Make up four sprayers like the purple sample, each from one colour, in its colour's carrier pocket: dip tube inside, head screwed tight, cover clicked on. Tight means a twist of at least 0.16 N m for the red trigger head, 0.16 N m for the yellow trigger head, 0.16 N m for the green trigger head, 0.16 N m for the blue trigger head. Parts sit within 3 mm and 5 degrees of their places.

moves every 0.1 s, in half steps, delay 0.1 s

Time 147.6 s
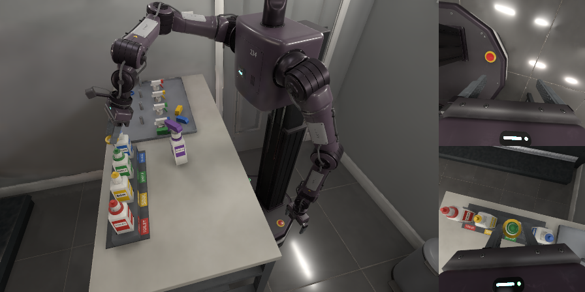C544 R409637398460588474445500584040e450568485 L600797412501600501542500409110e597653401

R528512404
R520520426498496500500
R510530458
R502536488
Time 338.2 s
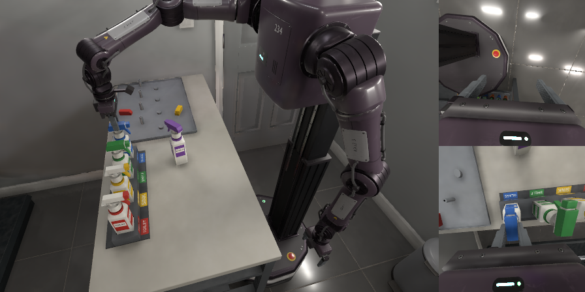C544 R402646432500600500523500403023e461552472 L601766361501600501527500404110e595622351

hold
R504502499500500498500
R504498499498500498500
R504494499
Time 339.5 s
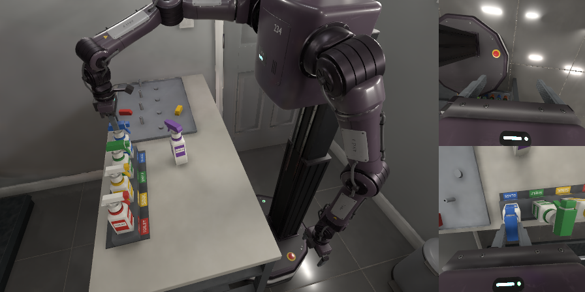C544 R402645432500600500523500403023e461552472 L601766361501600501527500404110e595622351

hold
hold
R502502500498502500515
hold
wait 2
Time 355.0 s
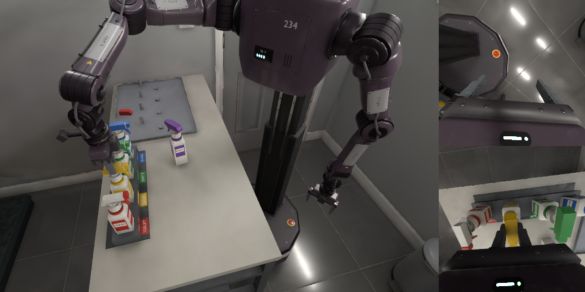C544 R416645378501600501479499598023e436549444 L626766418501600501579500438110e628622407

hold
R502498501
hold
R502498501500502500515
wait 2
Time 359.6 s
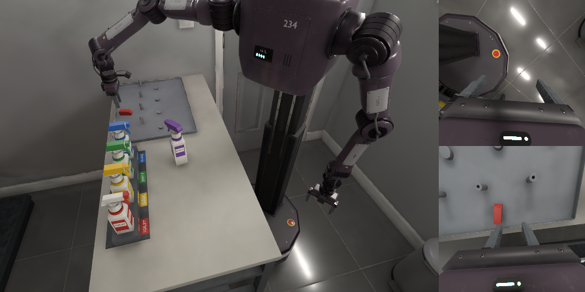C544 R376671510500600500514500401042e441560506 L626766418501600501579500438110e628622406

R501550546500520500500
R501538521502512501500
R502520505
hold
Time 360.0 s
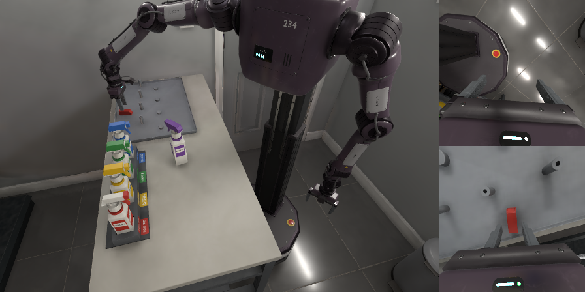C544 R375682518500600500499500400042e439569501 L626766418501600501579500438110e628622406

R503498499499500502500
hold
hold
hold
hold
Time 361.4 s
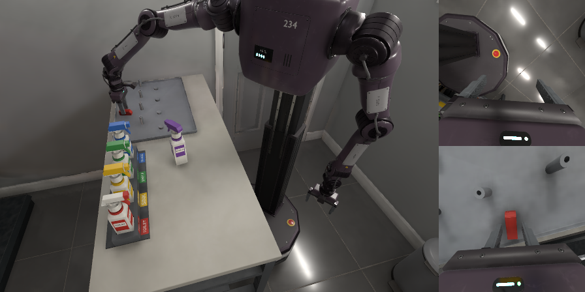C544 R376689518500600500500500400042e440575498 L626766418501600501579500438110e628622406

R504510500500500500460
hold
R503498499500500500466
R502496501
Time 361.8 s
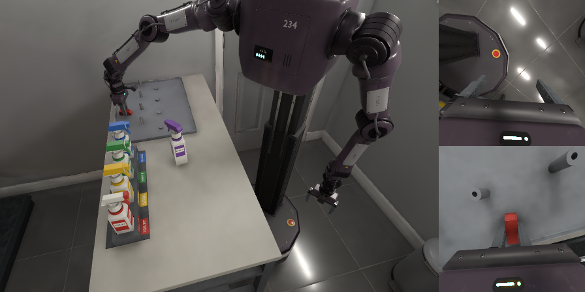C544 R376690518501600500500500400023e440577497 L626766418501600501579500438110e628622406

hold
hold
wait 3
R502472496500496500500
R503446490500492500500
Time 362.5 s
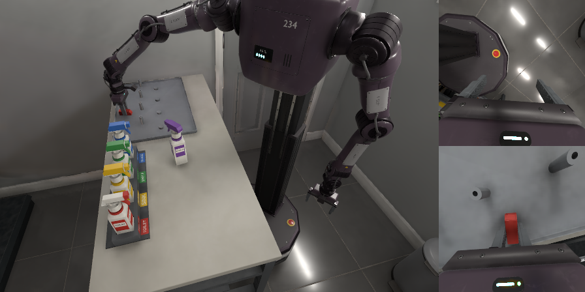C544 R376690517501600500501500400023e440577497 L626766418501600501579500438110e628622406

R507428470500484500500
R511420443500476500500
R511422418500470500500
R512426403501464498500
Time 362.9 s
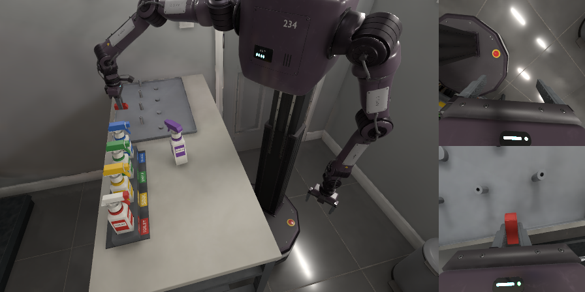C544 R376674508500600500515500401023e440563504 L626766418501600501579500438110e628622406

R511430395501458498500
R510432393501452498500
R512434394501446498500
R514434395500442500500
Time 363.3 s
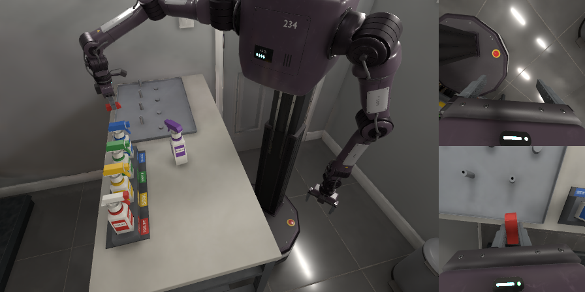C544 R378657482500600501552500415023e441557507 L626766418501600501579500438110e628622406

R516434394500436500500
R517432396500430500500
R519434397500424500500e483480464
R521436398501422498500 Le500500500
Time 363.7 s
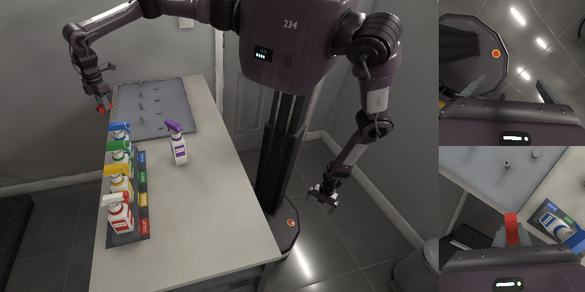C544 R381642459500600501589501454023e438554501 L626766418501600501579500438110e627622407

R524440397501420498500e482476448
R527448399500418500500e484468444
R530452398500418500500e486460439
R532460399500418500500e490456432
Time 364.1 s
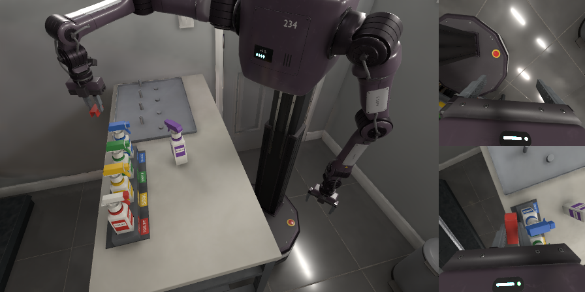C544 R385632439500600501600500508023e435549492 L626766418501600501579500438110e627622407

R535466397500418500500
R538472391498418499500
R544482388498420499500
R547488387500424500500
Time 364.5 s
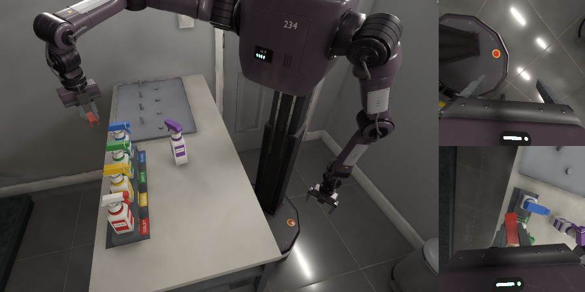C544 R392625415500600501575500566023e433542476 L626766418501600501579500438110e628622406

R550492389499430502500
R555496389499434502500e516486407
R556498392500440500500e525484403
R556498392498446499500
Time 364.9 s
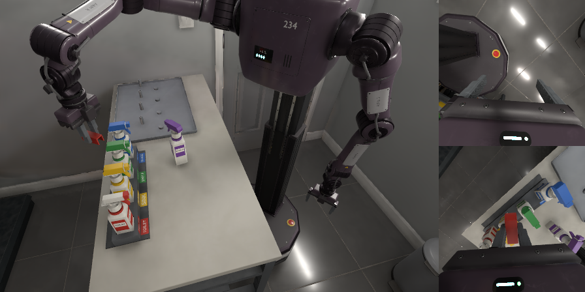C544 R404624386499600501526499597023e436537451 L626766418501600501579500438110e628622407

R559498391498454499500
R560500392499460502500
R558506400499464502500
R552518412500470500500
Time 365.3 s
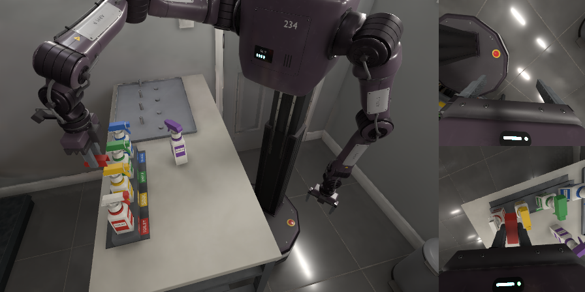C544 R417625362499600500493500600023e446539429 L626766418501600501579500438110e628622407

R540532435498476499500
R526546457497482501500
R512548481499488502500
R503542499500494500500
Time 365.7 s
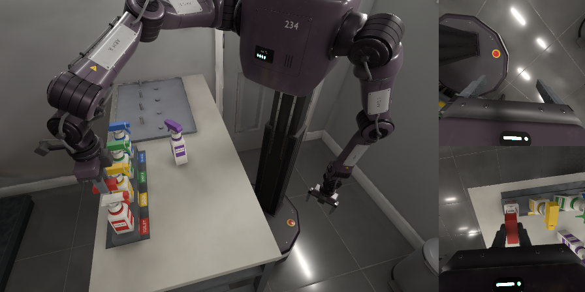C544 R423633351499600500479500598023e453545418 L626766418500600501579500438110e628622407

R500524504
hold
hold
hold
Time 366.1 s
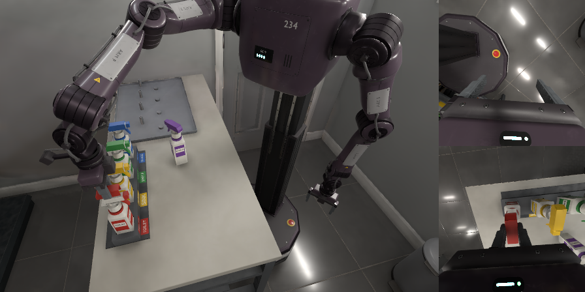C544 R423638350500600500478500597023e454548417 L626766418501600501579500438110e628622407

hold
hold
R499500506
R498500508
hold
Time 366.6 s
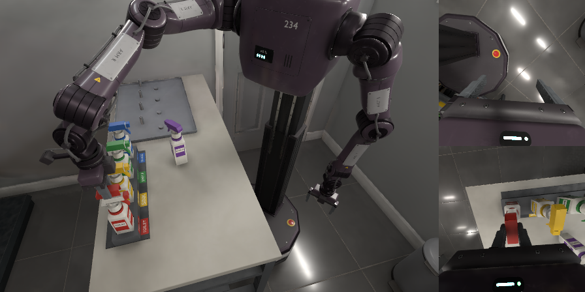C544 R423638351499600500478500597023e454548417 L626766418501600501579500438110e628622407

hold
hold
R500504504
R500510504
R501512503
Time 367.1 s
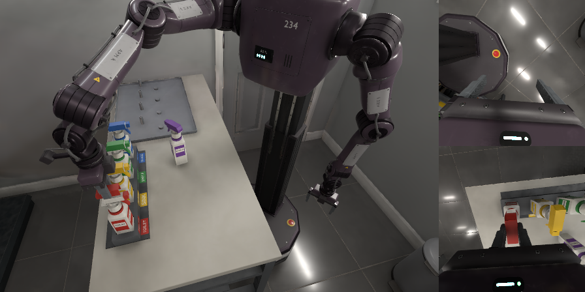C544 R422638351499600500478500597023e454548417 L626766418501600501579500438110e628622407

R501510503
R502512505
R502516505
R503516504
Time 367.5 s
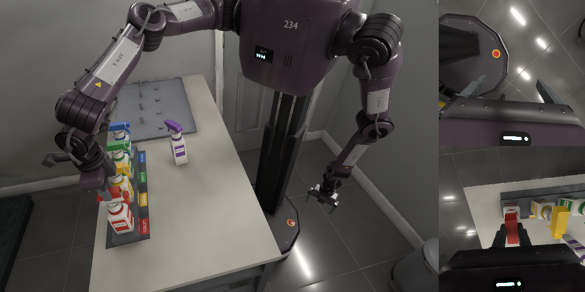C544 R422642351499600500478500597023e454551417 L626766418501600501579500438110e628622407

R503516504
R501514503
R501510503
R503508504
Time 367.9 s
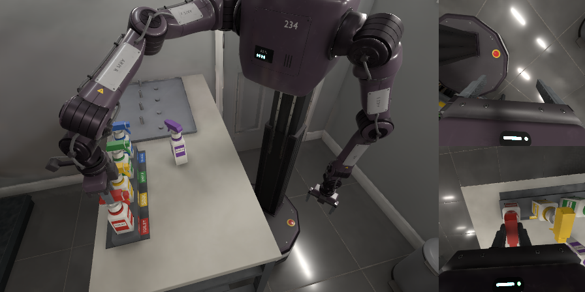C544 R422645351499600500478500597023e454553416 L626766418501600501579500438110e628622407

R503508504
hold
hold
R500506504
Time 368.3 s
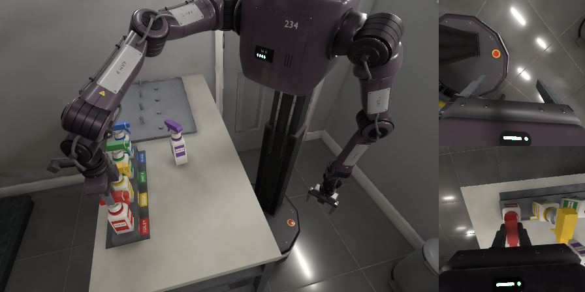C544 R422646351499600500478500597023e455554416 L626766418500600501579500438110e628622407

hold
hold
R500500504
R500496504502500501500
R500492504
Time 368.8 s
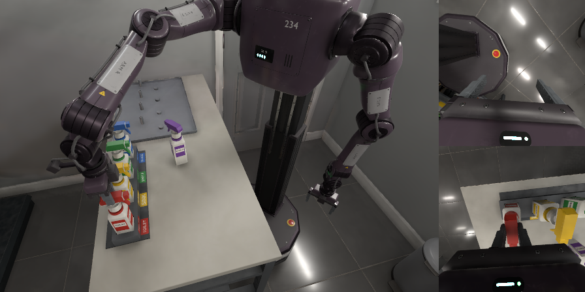C544 R422646351499600500478500597023e455554415 L626766418501600501579500438110e628622407

R502490505
R502490505
hold
hold
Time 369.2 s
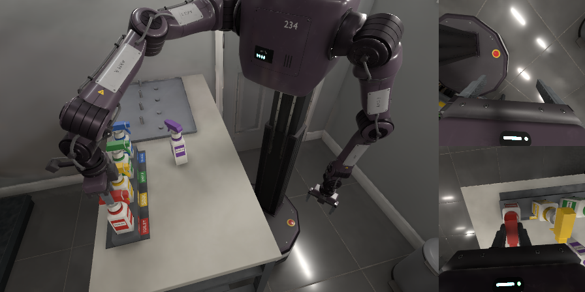C544 R422645351499600500478499597023e455553416 L626766418501600501579500438110e628622407

hold
R502504505
R502508505
R502506505500502500500
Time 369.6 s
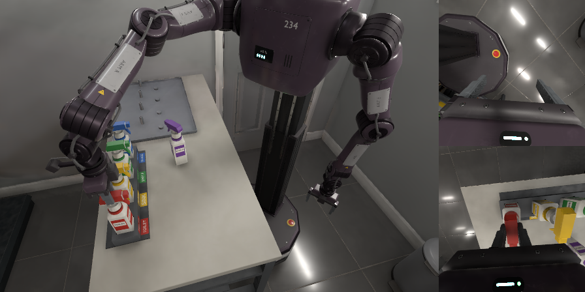C544 R422645351499600500478499597023e455553416 L626766418501600501579500438110e628622407

hold
R502498505
hold
R503498504500500500515
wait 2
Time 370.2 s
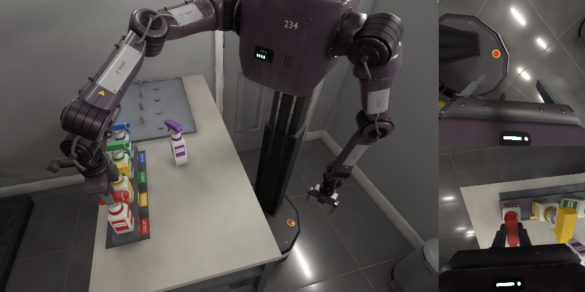C544 R422646351499600500478500598023e454553416 L626766418501600501579500438110e628622407

hold
hold
hold
hold
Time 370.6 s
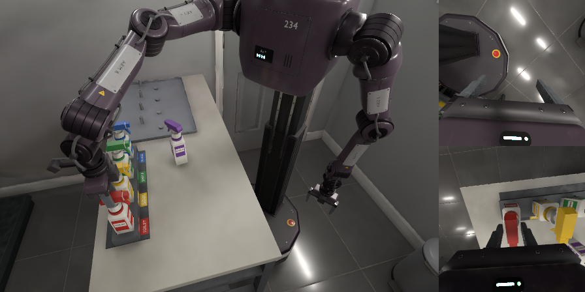C544 R422646351499600500478500598038e455553416 L626766418501600501579500438110e628622407

hold
R500472504
R502442505
R506424510
R512424520
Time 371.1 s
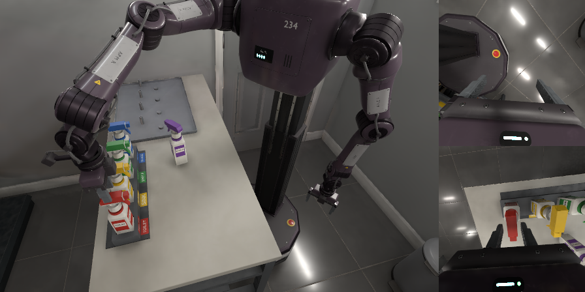C544 R423638351499600500478500598038e454549417 L626766418501600501579500438110e628622407

R525436542
R541452564
R549468575e457452584
R554484579e467460577
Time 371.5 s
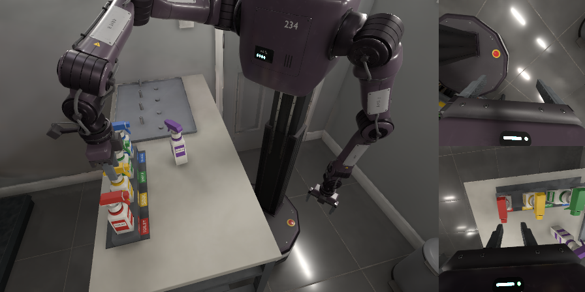C544 R429625361499600500478500598038e445538430 L626766418501600501579500438110e628622407

R547494567e474486559
R533496546e483500538
R518498523e493498519
hold
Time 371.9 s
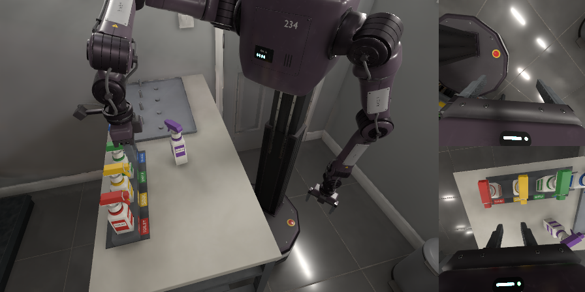C544 R438623373499600500478500598038e439533444 L626766418501600501579500438110e628622407

hold
R503500504500500500500
hold
hold
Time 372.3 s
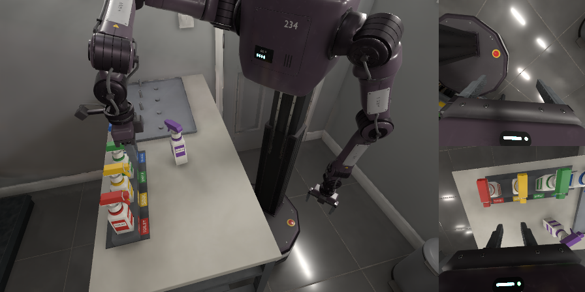C544 R438623374499600500478500598038e439533445 L626766418501600501579500438110e628622407

hold
hold
hold
hold
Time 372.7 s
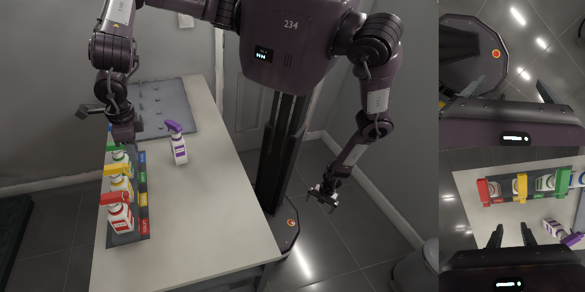C544 R438623374499600500478500598038e439533445 L626766418501600501579500438110e628622407

hold
R501498503
hold
hold
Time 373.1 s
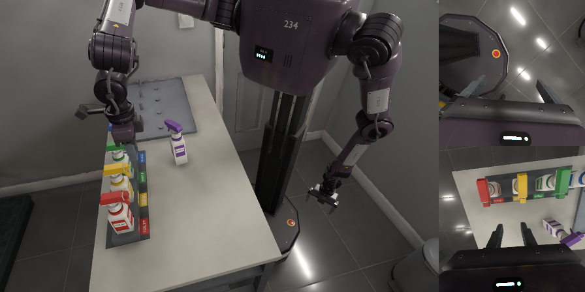C544 R438623374499600500478500598038e439533445 L626766418501600501579500438110e628622407

done
